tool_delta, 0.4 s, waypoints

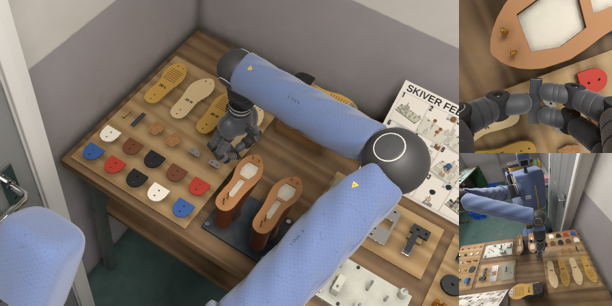R 115 1276 934, 1 100 0, -84 1 -53, 7, tips 0 -16 159, 15 14 160, -15 14 160. Base. Camera 1384, 6 81 59, 100 -8 0

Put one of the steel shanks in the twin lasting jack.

R527530464499500553493t500505496i500496498m500495498 B500500500
